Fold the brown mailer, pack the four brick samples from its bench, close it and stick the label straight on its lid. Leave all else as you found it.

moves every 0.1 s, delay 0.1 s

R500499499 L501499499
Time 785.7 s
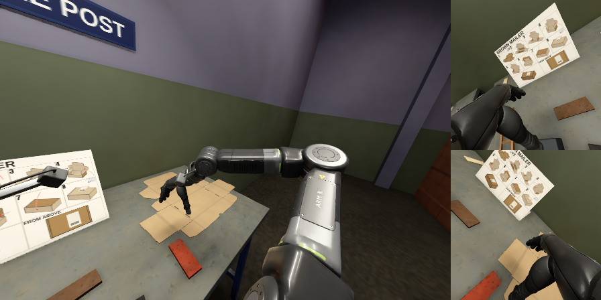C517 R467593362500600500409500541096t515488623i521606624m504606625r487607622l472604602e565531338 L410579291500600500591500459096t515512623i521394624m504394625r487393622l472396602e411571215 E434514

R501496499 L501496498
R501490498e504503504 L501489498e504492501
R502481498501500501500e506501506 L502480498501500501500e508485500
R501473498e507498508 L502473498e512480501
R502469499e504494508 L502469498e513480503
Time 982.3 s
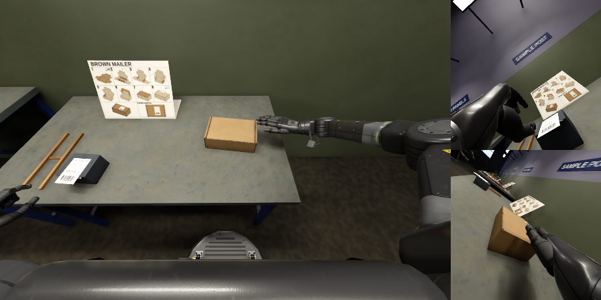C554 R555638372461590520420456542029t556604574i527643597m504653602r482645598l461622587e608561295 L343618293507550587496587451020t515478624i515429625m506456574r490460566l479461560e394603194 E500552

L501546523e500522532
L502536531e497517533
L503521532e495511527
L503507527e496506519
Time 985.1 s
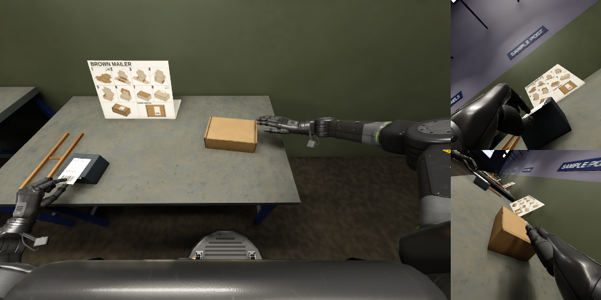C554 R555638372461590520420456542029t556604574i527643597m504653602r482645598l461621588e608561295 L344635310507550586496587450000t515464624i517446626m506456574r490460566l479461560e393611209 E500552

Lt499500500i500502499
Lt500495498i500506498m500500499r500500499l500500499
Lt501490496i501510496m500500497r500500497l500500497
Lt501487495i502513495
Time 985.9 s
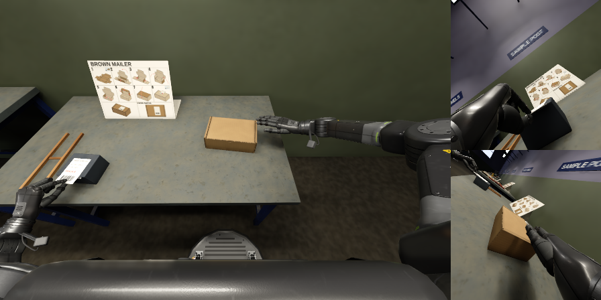C554 R555638372461590520420456542029t556604574i527643597m504653602r482645598l461621587e608561295 L344634310507550586496587450000t515461624i517449625m506456570r490460562l479460555e393611210 E500552

L500499500m500500497r500500497l500500498
L500497498m500500497l500500498
L500494496m500500497r500499498l500499498
L500490490
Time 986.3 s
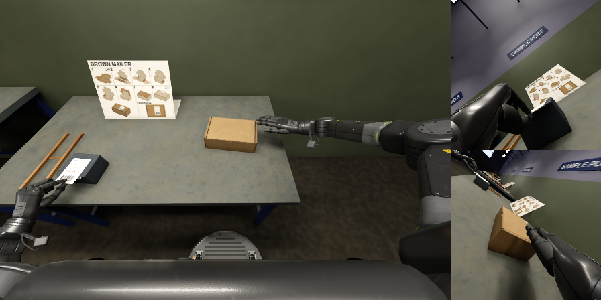C554 R555638372461590520420456542029t556604574i527643597m504653602r482645598l461621587e608561295 L344634310507550586496587450000t515461623i517449625m506456566r490460559l479460553e393611209 E500552

L499486483m500499498r500499498l500499499
L499482476
L499479475
L499474475m500500499r499498499l500499499
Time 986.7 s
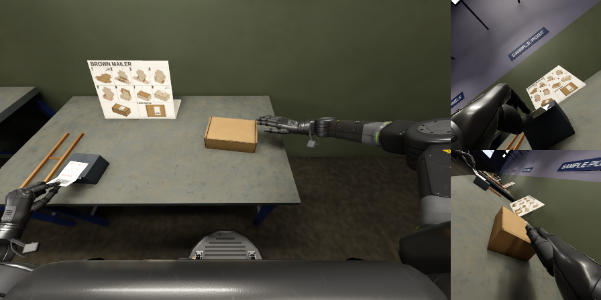C554 R555638372461590520420456542029t556604574i527643597m504653602r482645598l461621587e608561295 L343630304506550586496586450000t515460623i517450625m506455564r490459557l478459552e393609204 E500552

Rl499502497 L499469476
L499462475
L499460476
L499471484
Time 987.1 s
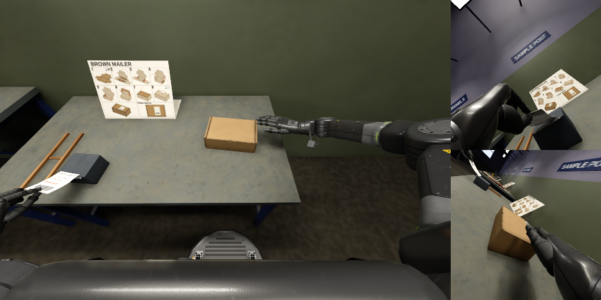C554 R555638372461590520420456542029t556604574i527643597m504653602r482645598l460621587e608561295 L343617293506550586496586450000t515460623i517450625m506455563r490458556l478458551e394601191 E500552

hold
hold
hold
hold
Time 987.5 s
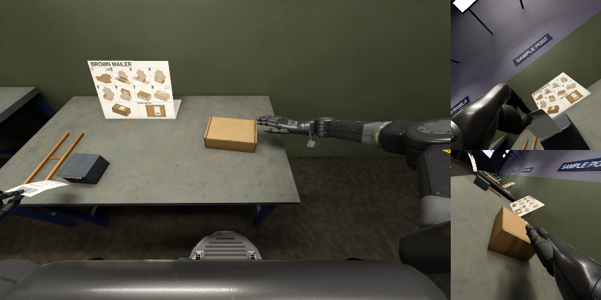C554 R555638372461590520420456542029t556604574i527643597m504653602r482645598l460621587e608561295 L342612290507550586496587450000t515460623i517450625m506455563r490457556l478458551e394600190 E500552

R501500502 L520494512500500499500
R501500504 L539490523e514507493
R501500504 L552487531500500499500
L552487531500500499500t502491497
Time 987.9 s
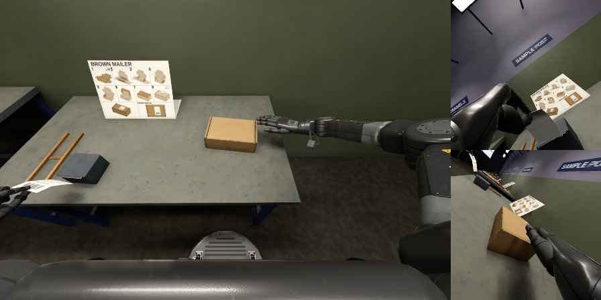C554 R555638373461590520420456541029t556604574i527643597m504653602r482645598l460621587e607561296 L351610296507550586497587450000t515460623i517450625m506455563r490457556l478458551e398601188 E500552

L552488530
L552489529500500498500
L552490529
L552491528
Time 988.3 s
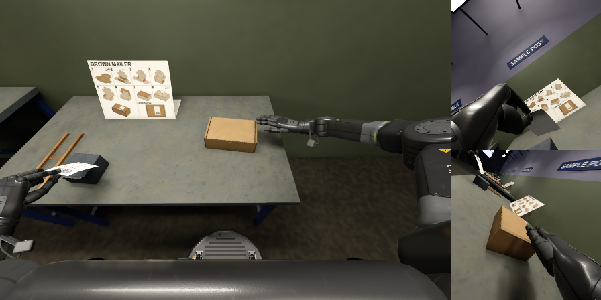C554 R555638373461590520420456542029t556604574i527643597m504653602r482645598l460621587e607561296 L369606306508550586498586450000t515460623i517450625m506455563r490457556l478458551e399602186 E500552

L553492529500500499500
L553494528500500498500
L553494528
L553495528
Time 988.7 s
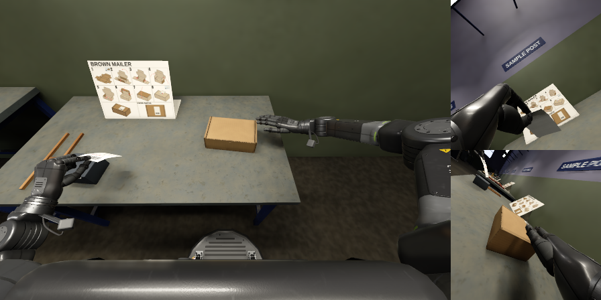C554 R555638373461590520420456542029t556604574i527643597m504653602r482645598l460622587e607561296 L391603318509550586500586450000t515460623i517450625m506455563r490457556l478458551e398604190 E500552

L553496527500500499500
L554497526500500498500
L553498525
L554498526500501498500e492515539
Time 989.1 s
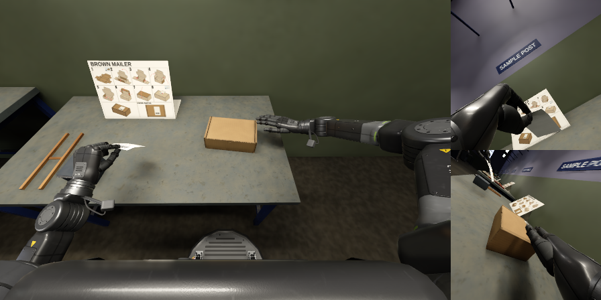C554 R555638373461590520420456542029t556604574i527643597m504653602r482645598l460622587e607561296 L412601328509550586502586450000t515460623i517450625m506455563r490457556l478458551e394609201 E500552

L554499525e496517543
L554500524500500498500e504521545
L554501524500500498500e515525546
L555501524500500498500e524527546
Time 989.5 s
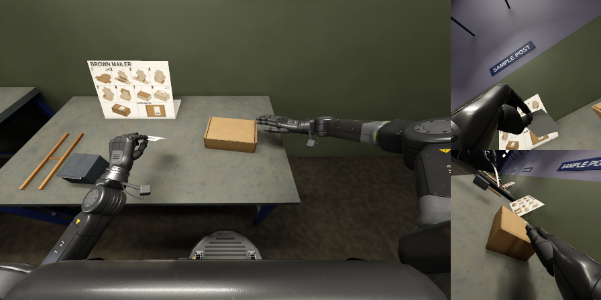C554 R555638373461590520420456542029t556604574i527643597m504653602r482645598l460622587e607561296 L433601338510549586504586450000t515460623i517450625m506455563r490457556l478458551e396617218 E500552

L554501524499501498500e531526544
L554501523499501498500e538525542
L554499524499500498500e543522540
L555499524500500498500e547519538
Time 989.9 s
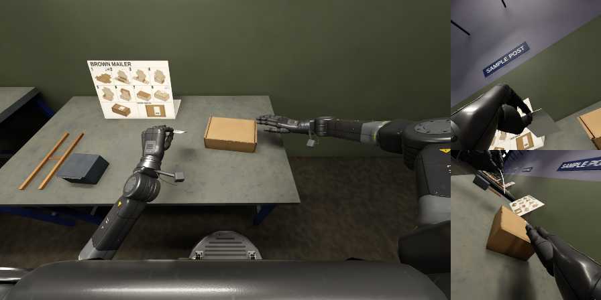C554 R555638373461590520420456542029t556604574i527643597m504653602r482645598l460622587e607561295 L454602347512550586506586449000t515460623i517450625m506455563r490457556l478458551e410627234 E500552

L555497524500500498500e549514536
L555498524500501498500e548510535
Rl500502497 L553496525500501498500e537502541
L552498526500501498500t503490497e525495547
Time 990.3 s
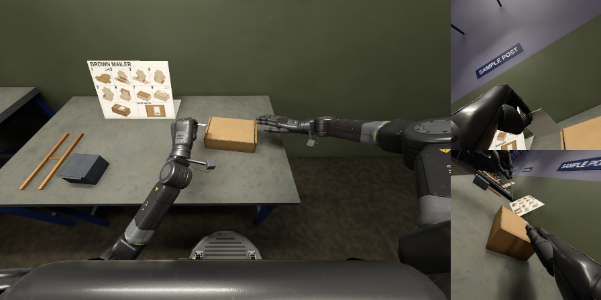C554 R555639373461590520420456542029t556604574i527643597m504653602r482645598l460622587e607561295 L475602357513550586508586449000t515460623i517450625m506455563r490457556l478458551e428631248 E500552

L551500526500500498500e517489552
L551505526e518486550
L550511525500500499500e527488538
L547515522e535491525
